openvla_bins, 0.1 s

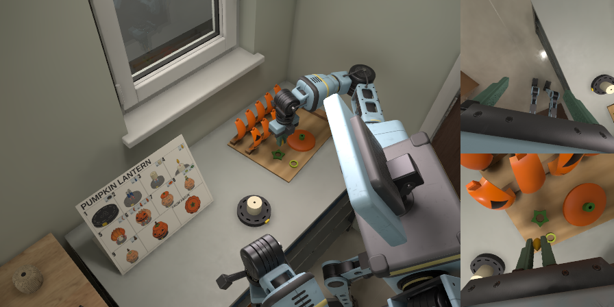R 201 -48 1520, 1 64 77, 81 -46 37, 15. L 67 345 957, 1 64 76, -5 -76 64, 110. Base. Camera 1262, -1 -64 -77

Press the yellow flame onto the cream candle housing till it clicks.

120 142 114 128 122 121 0 128 128 128 128 128 128 255 128 128 128
